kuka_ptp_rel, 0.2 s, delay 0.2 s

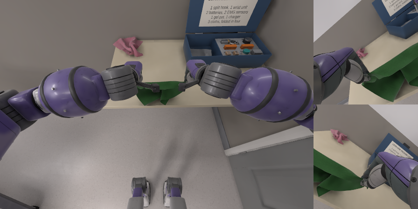R joints 75 51 -68 131 15 -81 73, 490 -128 910, 24 1 -97, 97 3 24, 0, tips 15 35 125, 19 49 125, 4 49 126, -12 47 122. L joints 79 38 -73 129 12 -93 78, 483 72 908, 23 1 -97, -97 -2 -23, 0, tips 14 -37 125, 17 -50 125, 5 -49 125, -13 -47 122. Torso joints 422. Base. Head 0 60. Camera 156 0 1286, 50 0 -87, 0 -100 0

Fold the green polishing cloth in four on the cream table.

; hold
